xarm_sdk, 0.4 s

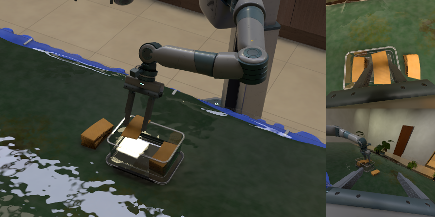R 616 8 1101, 24 93 -29, 97 -23 7, 128. L 586 540 886, 30 34 -89, 75 -66 0, 57. Camera 968 1912 2137, -26 -73 -64, -95 29 5
right.set_servo_cartesian([615.9, 7.5, 1100.6, 165.5, -72.8, 90.4])
right.set_gripper_position(850)
left.set_servo_cartesian([586.5, 540.2, 885.9, -179.8, -26.8, 48.6])
left.set_gripper_position(380)

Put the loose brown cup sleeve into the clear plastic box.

right.set_servo_cartesian([615.7, 7.5, 1100.7, 165.2, -72.9, 90.6])
left.set_servo_cartesian([583.8, 551.4, 809.0, -180.2, -27.1, 47.9])
left.set_gripper_position(265)
